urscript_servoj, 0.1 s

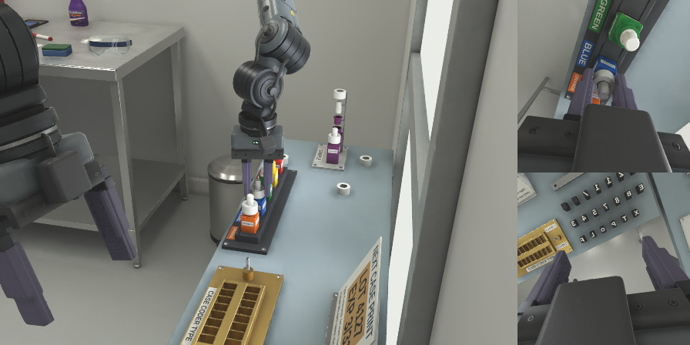R joints -19 -4 4 127 9 -87 -14, 380 -274 271, 34 0 -94, 0 -100 0, 94. L joints 25 50 -77 98 -49 -41 -124, 267 257 76, 0 1 -100, 88 48 0, 27. Torso joints 758. Base. Camera 713 -544 586, -43 78 -46, 87 49 1
servoj([-0.3371, -0.0647, 0.0741, 2.2119, 0.1514, -1.5213, -0.2490]) # right
rq_move(0) # right
servoj([0.4331, 0.8752, -1.3485, 1.7136, -0.8538, -0.7230, -2.1634]) # left
rq_move(181) # left
set_torso([0.758])
set_base([0.000, 0.000, 0.0000])

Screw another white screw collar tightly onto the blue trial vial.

servoj([-0.3377, -0.0652, 0.0751, 2.2123, 0.1512, -1.5213, -0.2500]) # right
servoj([0.4356, 0.8759, -1.3508, 1.7126, -0.8544, -0.7125, -2.1795]) # left
rq_move(141) # left
set_base([0.000, 0.000, 0.0001])
